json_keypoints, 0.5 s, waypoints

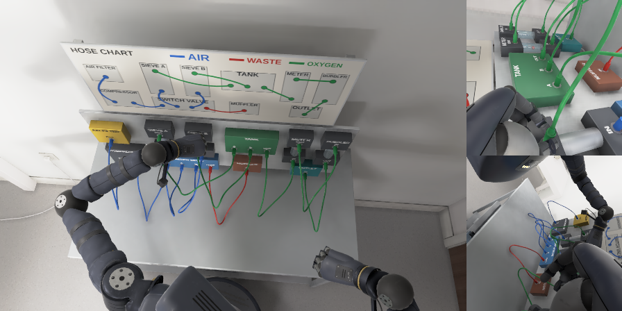R 314 -274 456, 41 7 -91, -18 98 0, 19, tips 15 23 124, 15 71 126, 6 44 74, -10 40 66, -21 39 59. L 581 227 357, 66 18 -73, -27 96 0, 1, tips 18 -36 124, 17 -58 125, 7 -45 63, -10 -43 56, -22 -42 51. Base. Camera 107 -77 1442, 39 14 -91, 33 -94 -1
{"right": {"points": [264.0, -282.5, 564.5, 317.2, -293.0, 455.7, 310.2, -254.2, 455.7], "thumb": [14.5, 22.8, 124.0], "index": [15.0, 70.6, 125.7], "middle": [6.5, 43.8, 74.2], "ring": [-9.7, 40.3, 65.9], "little": [-21.5, 39.1, 59.3]}, "left": {"points": [501.4, 205.4, 444.6, 577.7, 237.5, 357.1, 583.3, 217.4, 357.1], "thumb": [18.2, -35.6, 123.5], "index": [16.9, -57.6, 124.9], "middle": [6.8, -45.2, 62.9], "ring": [-10.4, -43.5, 56.2], "little": [-22.1, -42.0, 50.8]}, "base": [0.0, 0.0, 0.000]}

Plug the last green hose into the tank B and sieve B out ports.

{"right": {"points": [266.4, -280.7, 564.4, 319.4, -291.2, 455.5, 312.5, -252.9, 455.4], "thumb": [14.6, 22.8, 124.0], "index": [14.8, 70.7, 124.9], "middle": [6.4, 43.9, 74.4], "ring": [-9.8, 40.3, 65.9], "little": [-21.0, 39.2, 58.9]}, "left": {"points": [516.0, 213.9, 442.1, 592.9, 246.6, 355.4, 598.4, 227.4, 355.4], "thumb": [20.7, -63.6, 111.5], "index": [21.0, -29.9, 110.7], "middle": [6.8, -45.3, 62.9], "ring": [-10.6, -43.7, 56.1], "little": [-21.7, -42.0, 50.7]}, "base": [0.1, 0.0, 0.000]}
